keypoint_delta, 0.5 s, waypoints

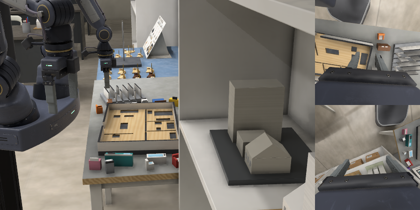R -245 357 1068, 0 100 1, 24 0 97, 110. L -233 553 1877, 0 100 0, -13 0 99, 46. Base. Camera 709, -1 33 94, 100 2 0

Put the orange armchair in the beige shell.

R495514489499499499499500499 L451603554491500498506501501 B500500500
